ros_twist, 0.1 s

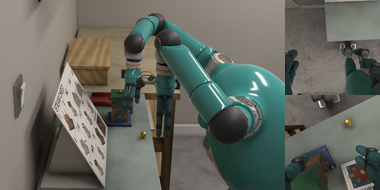R 422 -71 106, -1 1 -100, 26 96 0, 89, tips 0 -53 145, 12 52 146, -12 52 147. L 316 310 219, 0 -1 -100, 0 -100 1, 126, tips 0 75 145, 12 -74 147, -12 -74 147. Camera 350 1574 792, 2 -93 -36, -100 -4 4

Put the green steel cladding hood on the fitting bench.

right_twist: {linear: {x: 0.094, y: -0.135, z: 0.115}, angular: {x: -0.04, y: 0.01, z: -1.92}}
right_gripper: {position: 0.090}
right_thumb: {thumb_x: 0.000, thumb_y: 0.000, thumb_z: 0.000}
right_index: {index_x: 0.000, index_y: 0.000, index_z: 0.000}
right_middle: {middle_x: 0.000, middle_y: 0.000, middle_z: 0.000}
left_twist: {linear: {x: 0.000, y: 0.000, z: 0.000}, angular: {x: 0.00, y: 0.00, z: 0.00}}
left_gripper: {position: 0.126}
left_thumb: {thumb_x: 0.000, thumb_y: 0.000, thumb_z: 0.000}
left_index: {index_x: 0.000, index_y: 0.000, index_z: 0.000}
left_middle: {middle_x: 0.000, middle_y: 0.000, middle_z: 0.000}
